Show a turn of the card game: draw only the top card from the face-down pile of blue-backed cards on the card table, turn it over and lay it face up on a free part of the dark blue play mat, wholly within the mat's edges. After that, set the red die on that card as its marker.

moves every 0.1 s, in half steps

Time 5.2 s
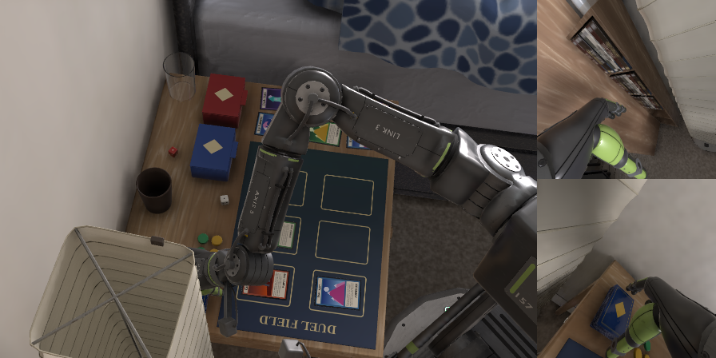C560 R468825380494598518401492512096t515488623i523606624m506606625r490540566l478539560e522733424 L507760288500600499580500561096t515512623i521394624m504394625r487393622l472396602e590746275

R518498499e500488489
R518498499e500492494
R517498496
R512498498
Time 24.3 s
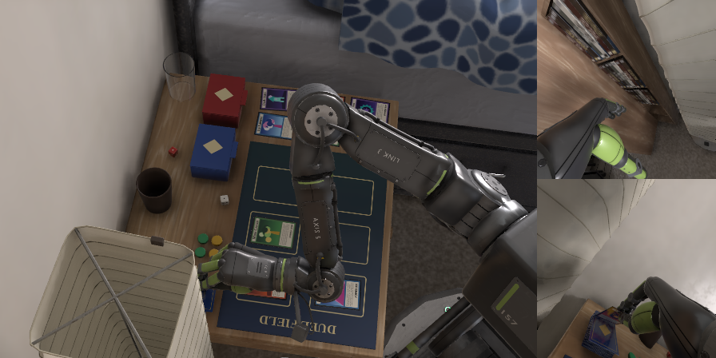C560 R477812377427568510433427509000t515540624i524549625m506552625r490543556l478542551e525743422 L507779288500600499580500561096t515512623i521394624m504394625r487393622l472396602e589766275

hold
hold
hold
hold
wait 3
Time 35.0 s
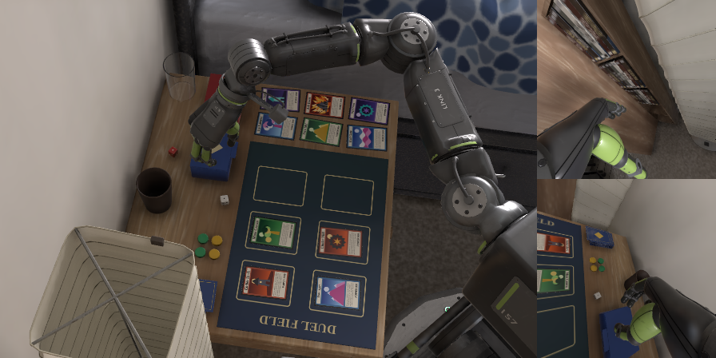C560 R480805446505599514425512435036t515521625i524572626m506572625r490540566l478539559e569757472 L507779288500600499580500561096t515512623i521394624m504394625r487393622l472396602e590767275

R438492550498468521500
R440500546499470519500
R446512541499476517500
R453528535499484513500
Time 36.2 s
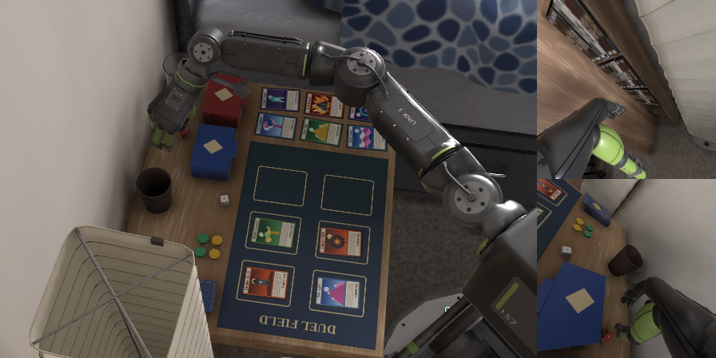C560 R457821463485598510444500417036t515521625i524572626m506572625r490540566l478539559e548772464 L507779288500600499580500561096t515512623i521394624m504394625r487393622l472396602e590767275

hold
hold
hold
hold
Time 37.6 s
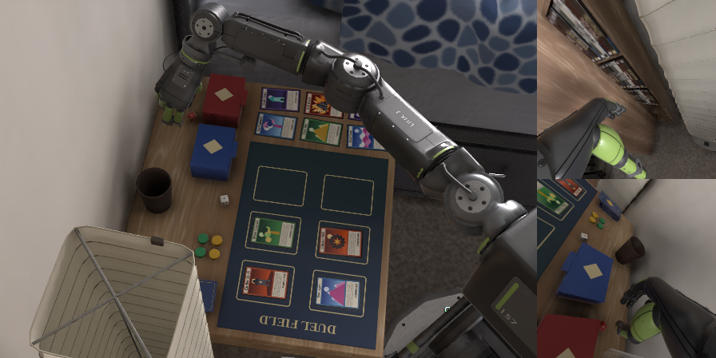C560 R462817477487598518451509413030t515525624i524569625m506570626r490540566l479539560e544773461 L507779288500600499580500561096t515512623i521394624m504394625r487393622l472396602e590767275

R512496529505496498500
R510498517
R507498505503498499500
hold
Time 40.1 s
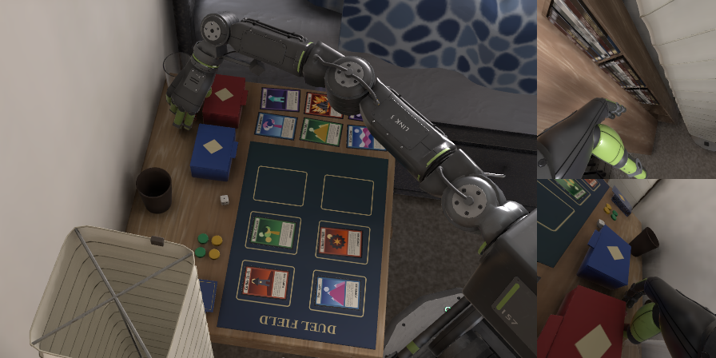C560 R465830482483598513453504412030t515524625i523569625m506570626r490540566l479539560e544775461 L507779288500600499580500561096t515512623i521394624m504394625r487393622l472396602e590767275

hold
R507502499t500506500i501498501m500494500
R510498498i501497501
R508498497t500506500m500494500
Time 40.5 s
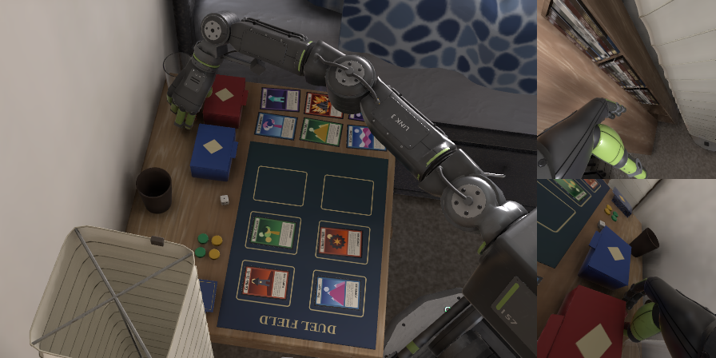C560 R465829482484598513454504411023t515528625i523567626m506565626r490540566l479539560e545774462 L507779288500600499580500561096t515512623i521394624m504394625r487393622l472396602e589767275

Rt500505500i500495500m500494500
Rt500505500i500494500m500494500
Rt500505500i500494500m500494500
Rt500500499i500494500m500499500
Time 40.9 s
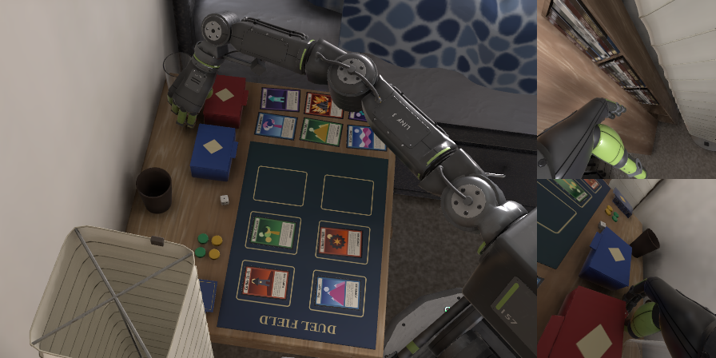C560 R466829482484598513454504411013t515533625i524562626m506560626r490540566l479539560e546773462 L507779288500600499580500561096t515512623i521394624m504394625r487393622l472396602e590767275

Rt500500499i500493499
Ri500493500m500500499
Ri500493499
R503498499t499500500i500494499
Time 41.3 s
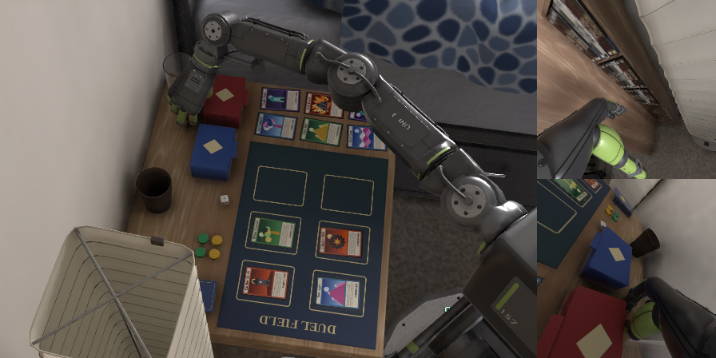C560 R466829482484598514454505411011t515532624i524555626m506560626r490540566l479539560e546773462 L507779288500600499580500561096t515512623i521394624m504394625r487393622l472396602e590767275

Rt500505499i499498499m500496499l500500499
Rt501511497i499499499m499493497r500500497l500500497
R503488497t502515495i499498498m499491496l501500497
R503476497t501509497i500499499m500494497r500500497
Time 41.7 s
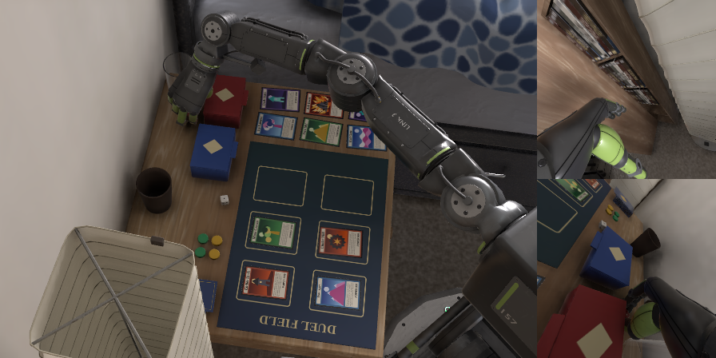C560 R466829482484598514454505411006t516535624i523552624m506559626r490540564l479539557e546773462 L507779288500600499580500561096t515512623i521394624m504394625r487393622l472396602e590767275

R503460497t500507498r500500497l501501498
R504448495m500493497l501500498
R511442489t499507498r500500497l500500498
R520442482500498500500r500500497l500500498
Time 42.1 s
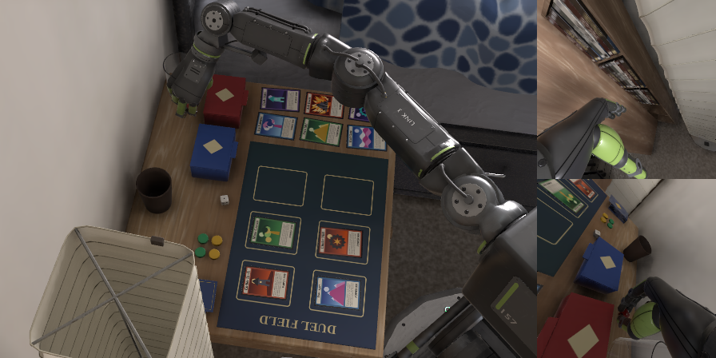C560 R467819481484598514454505411006t516535624i524552624m506559626r490540561l479540555e548771464 L507779288500600499580500561096t515512623i521394624m504394625r487393622l472396602e590767275

R535452467500494500500
R551466450500488500500r500501497l500501498
R567482437500480500500
R576494427498476499500t499509497i499498499m500492496l500501498
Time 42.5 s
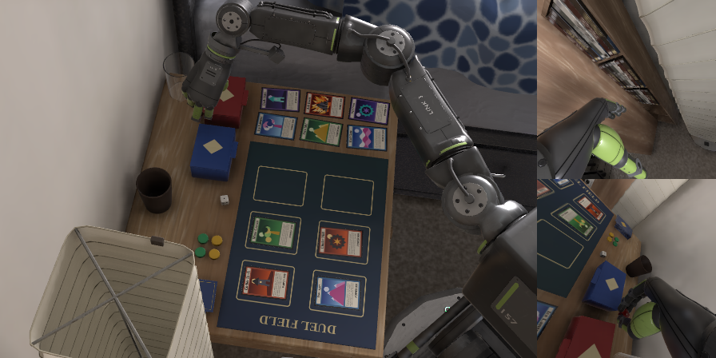C560 R476812472483598513462506408006t516535624i524552624m506559626r490541557l479541552e563762471 L507779288500600499580500561096t515512623i521394624m504394625r487393622l472396602e590767275

R579500424496474498500t499511496m499491496r500501499
R580500423499474497500l500501499
R579500424499474497500r499501499
R577500424499474497500i500497500m500491496r499501499
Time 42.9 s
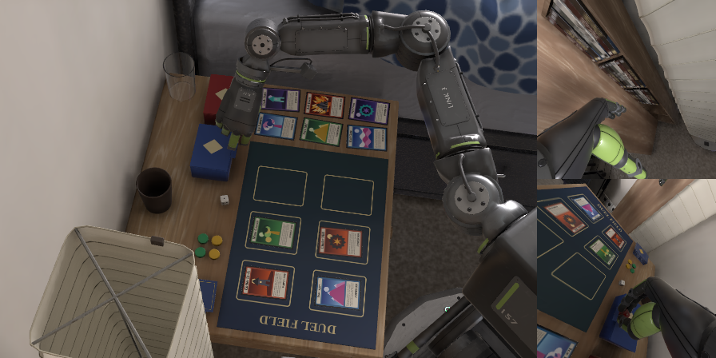C560 R493812455481598510480506402006t516535623i523552624m505559625r490542556l478542551e578758475 L507779288500600499580500561096t515512623i521394624m504394625r487393622l472396602e590767275

R577498424498472499500r499501499
R578498422498472499500
R577500424497474497500
R577500424497474497500
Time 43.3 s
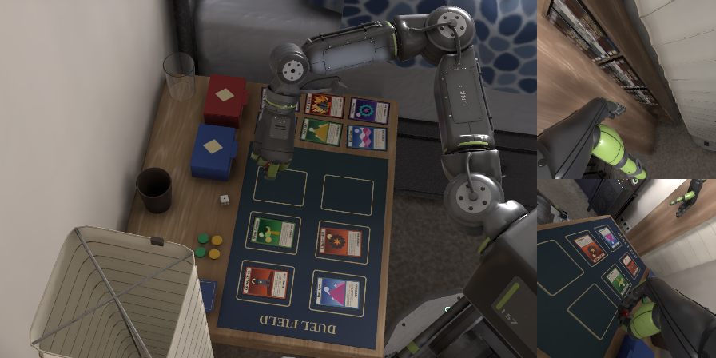C560 R510812439480598506500506400005t516535623i524551625m506559625r489542556l478542551e588757476 L507779288500600499580500561096t515512623i521394624m504394625r487393622l472396602e590766275

R577500424499474497500
R574502425499474497500t498511497i499499499r500501500
R571508428499478497500
R568516431498484499500e520492498
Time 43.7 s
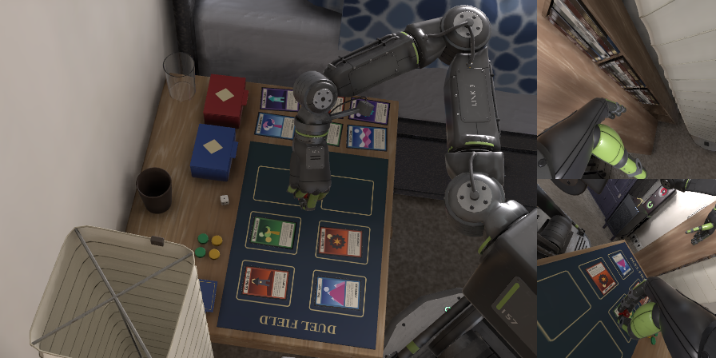C560 R526813423481598502518506402005t515535624i523552624m506559625r490543556l478542551e594756476 L507779288500600499580500561096t515512623i521394624m504394625r487393622l472396602e589766275

R563524437498490499500
R558530444498492499500
R548534453
R534534464500496500500
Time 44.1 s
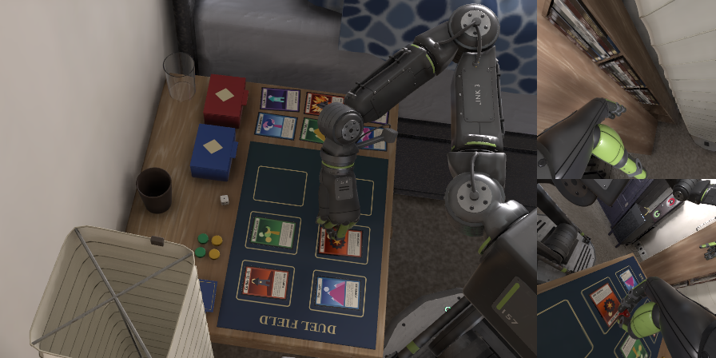C560 R539820411481598501524505403006t515535624i523552624m506559625r490543556l478542551e597755476 L507779288500600499580500561096t515512623i521394624m504394625r487393622l472396602e589766275

R520528478
R508518490
R502508496
hold
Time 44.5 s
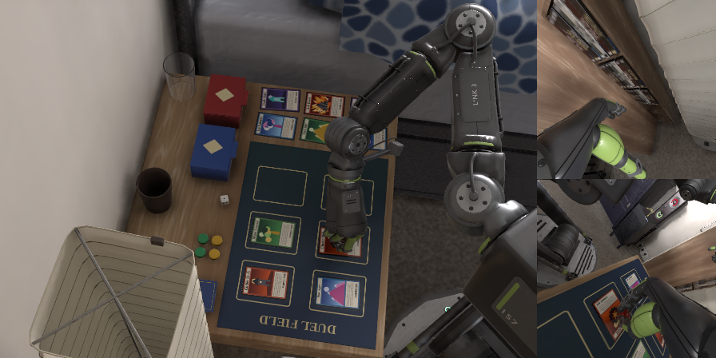C560 R541825409481598501525506403006t515535624i523552624m506559625r490543556l478542551e596755476 L507779288500600499580500561096t515512623i521394624m504394625r487393622l472396602e589766275

R501498498
hold
R501500498
R500510500
R499518502
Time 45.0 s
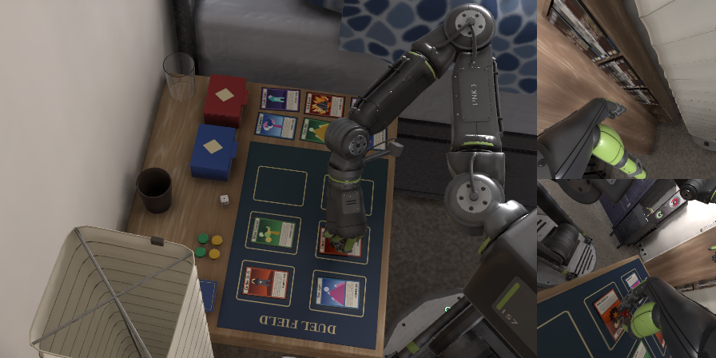C560 R541826409481598501525506403006t515535624i523552624m506559625r490543556l478542551e596755476 L507779288500600499580500561096t515512623i521394624m504394625r487393622l472396602e589766275

R497518501
R500514500t498511496i500499500m500490495
R501506498
hold
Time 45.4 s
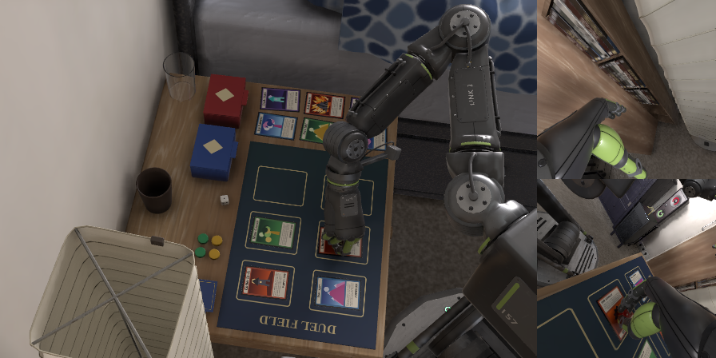C560 R541829409481598501525505403006t515535624i523551625m506559625r490543556l478542551e595755476 L507779288500600499580500561096t515512623i521394624m504394625r487393622l472396602e589766275

hold
hold
hold
R498500499i500501500m499490496
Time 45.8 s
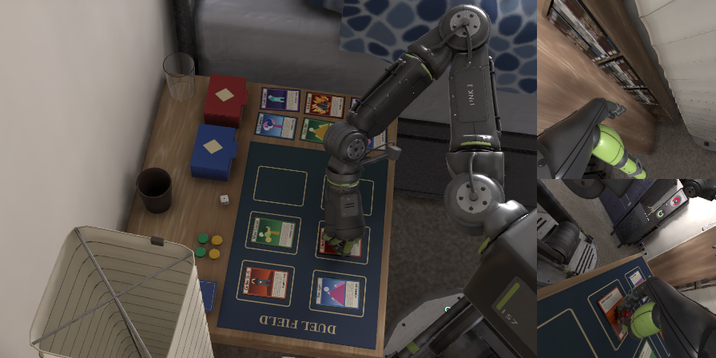C560 R541829409481598501525506403006t515535624i523551625m506559625r490543556l478542551e595755476 L507779288500600499580500561096t515512623i521394624m504394625r487393622l472396602e589766275

hold
R498500499
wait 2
R501502498
R501504498
hold
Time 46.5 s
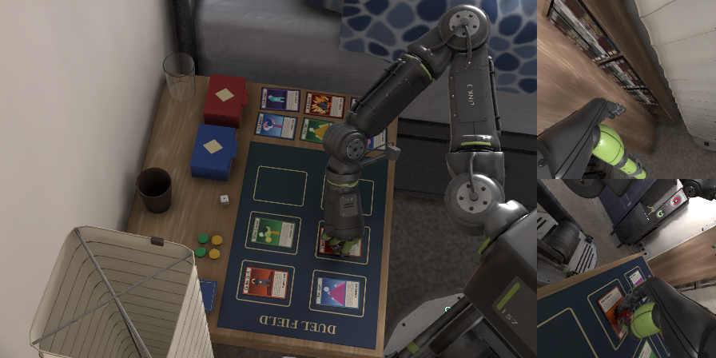C560 R541829409481598500525505403006t515535624i523552624m506559625r490543556l478542551e594755476 L507779288500600499580500561096t515512623i521394624m504394625r487393622l472396602e589766275

hold
Rt499506498m500495498
R500502500t500501500m500499500
Rt500498500i500502500m500502500
R498500499t500496500i500505500m500504500
R498494499t500490500i500512501m500510500r500499502l500499501
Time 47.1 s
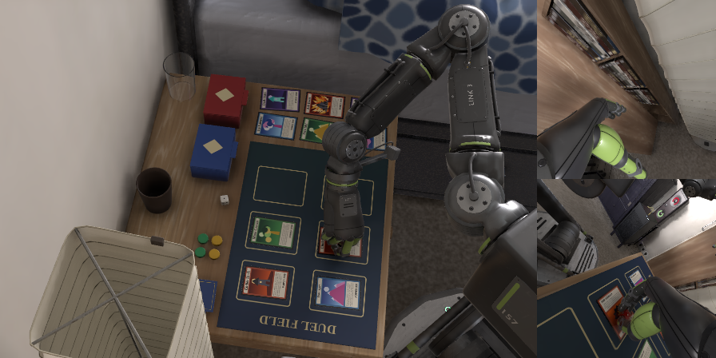C560 R540829409481598501525505403012t514531624i523554624m506563625r490543556l478542551e594755476 L507779288500600499580500561096t515512623i521394624m504394625r487393622l472396602e589766275

R501488498t500484500i502525501m500516500r500500504l501497503
R501476498t500489501i501520501m500511500r500499504l500499504
R498464499i500511500r501497505l500499503
R491452507i499502500r500497504l500501504
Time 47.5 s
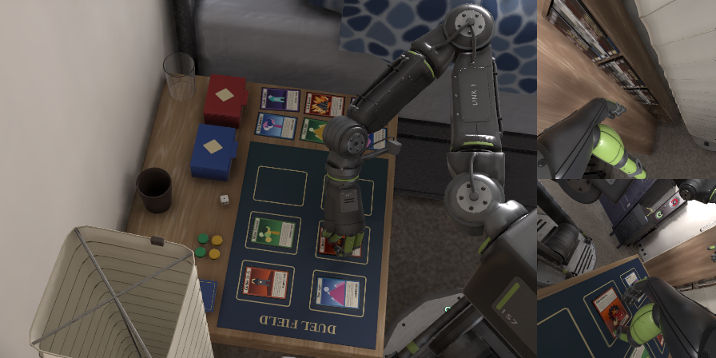C560 R540823409481598501525506403043t514518625i524576625m506576625r490540562l478540555e596755476 L507779288500600499580500561096t515512623i521394624m504394625r487393622l472396602e589766275

R481444514t501500500i500499500r500499505
R470436520
R462430523l500500501
R460430524
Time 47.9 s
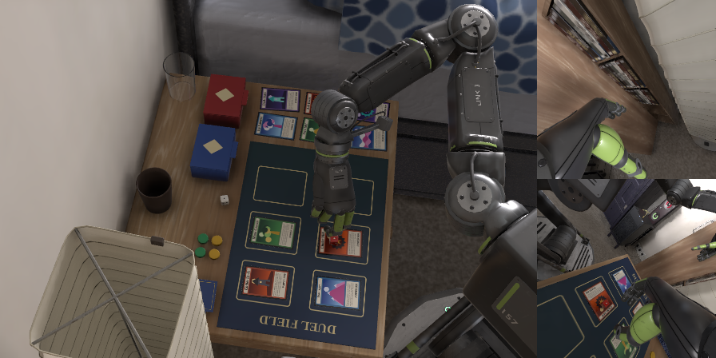C560 R533809414481598500525505403042t515519625i524575625m506575625r490540566l478540558e596755476 L507779288500600499580500561096t515512623i521394624m504394625r487393622l472396602e589766275

R463436526
R473452519l501499501
R480468511
R492484503
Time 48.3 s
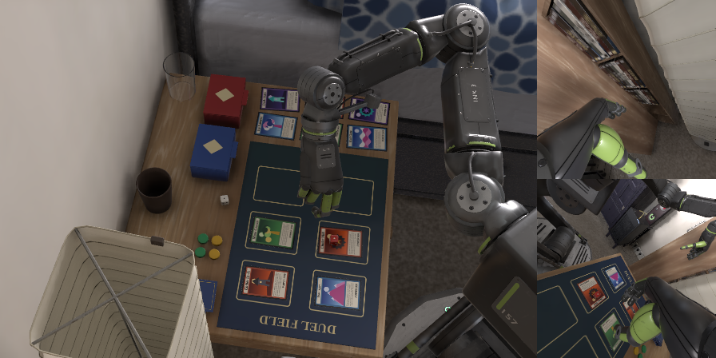C560 R528800418481598500525505403042t515518625i524575625m506575625r490540566l479539559e592755476 L507779288500600499580500561096t515512623i521394624m504394625r487393622l472396602e589766275

R498494499
Rl500500501
hold
hold
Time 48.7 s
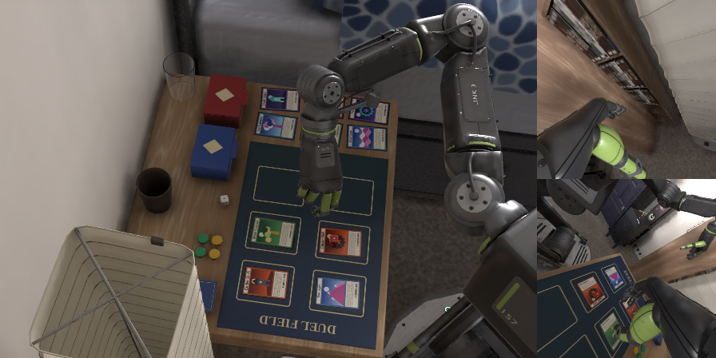C560 R528800418481598500525505403042t515518625i524575625m506575625r490540566l479539560e592755476 L507779288500600499580500561096t515512623i521394624m504394625r487393622l472396602e590766275

hold
hold
hold
hold
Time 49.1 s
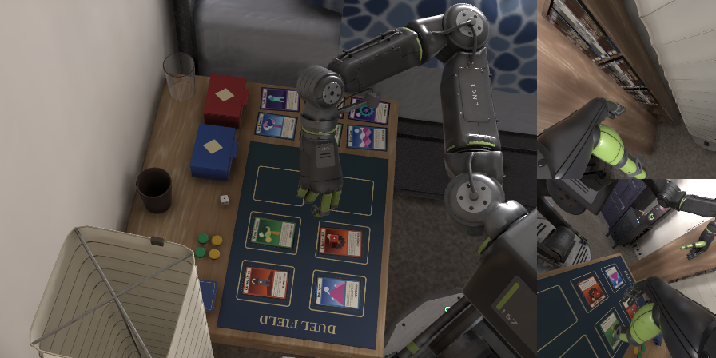C560 R528800418481598500525505403042t515518625i524575625m506575625r490540566l478539560e592755476 L507779288500600499580500561096t515512623i521394624m504394625r487393622l472396602e590766275

done
